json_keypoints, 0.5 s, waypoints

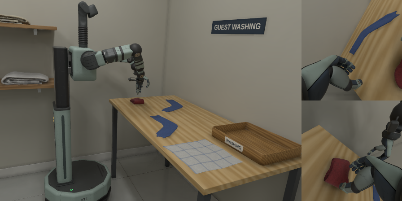R 507 38 106, 0 0 -100, 36 93 -1, 48, tips 13 9 104, 17 69 105, 3 69 105, -10 69 103. L 629 171 127, 0 0 -100, -93 36 0, 33, tips 13 -17 104, 18 -62 105, 3 -62 105, -10 -62 102. Base. Camera -226 -1725 548, 42 87 -26, 90 -42 6
{"right": {"points": [507.3, 38.1, 226.3, 494.8, 5.9, 106.5, 519.4, 69.2, 106.2], "thumb": [12.6, 8.8, 104.5], "index": [17.4, 69.3, 105.4], "middle": [3.4, 69.3, 105.4], "ring": [-10.3, 69.3, 102.6]}, "left": {"points": [628.6, 171.2, 246.8, 604.0, 180.0, 126.8, 653.1, 161.3, 126.8], "thumb": [12.7, -16.6, 104.5], "index": [17.6, -61.7, 105.2], "middle": [3.3, -62.0, 105.1], "ring": [-10.4, -61.8, 102.4]}, "base": [0.0, 0.0, 0.000]}

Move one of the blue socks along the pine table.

{"right": {"points": [463.7, -90.0, 240.4, 436.4, -109.4, 120.4, 490.6, -70.1, 120.4], "thumb": [12.6, 9.6, 104.4], "index": [17.7, 68.9, 105.2], "middle": [3.3, 69.8, 105.8], "ring": [-11.0, 68.9, 102.0]}, "left": {"points": [637.2, 144.1, 246.8, 613.0, 154.8, 126.8, 661.6, 134.2, 126.8], "thumb": [12.6, -16.7, 104.1], "index": [17.6, -62.0, 104.5], "middle": [2.6, -61.9, 104.9], "ring": [-10.5, -62.0, 102.4]}, "base": [0.0, 0.1, 0.000]}
